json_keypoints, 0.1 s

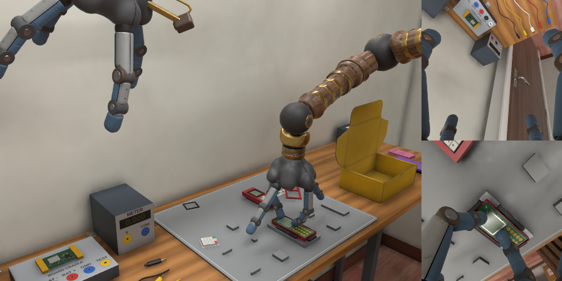R 548 -125 47, 0 0 -100, -95 32 0, 28, tips 0 -24 179, 145 0 158, 0 24 179, -146 0 158. L 705 408 502, 48 14 -87, -87 19 -45, 195, tips 0 110 179, 110 0 179, 0 -110 179, -110 0 179. Camera 229 787 606, 50 -80 -34, -85 -53 1
{"right": {"points": [548.9, -125.8, 166.9, 571.3, -133.1, 46.8, 525.6, -117.8, 47.0], "thumb": [0.0, -23.9, 178.8], "index": [145.1, 0.0, 158.0], "middle": [0.3, 23.9, 178.5], "ring": [-145.5, 0.0, 158.1]}, "left": {"points": [647.7, 391.3, 606.3, 610.6, 428.1, 453.8, 798.9, 388.0, 550.4], "thumb": [0.0, 109.8, 178.8], "index": [109.7, 0.0, 178.8], "middle": [0.0, -109.7, 178.8], "ring": [-109.8, 0.0, 178.8]}}

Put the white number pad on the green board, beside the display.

{"right": {"points": [548.3, -125.5, 173.0, 571.1, -132.8, 52.9, 524.9, -117.4, 53.1], "thumb": [0.0, -24.1, 178.8], "index": [145.8, 0.0, 157.4], "middle": [0.3, 24.8, 178.6], "ring": [-145.4, 0.0, 158.5]}}
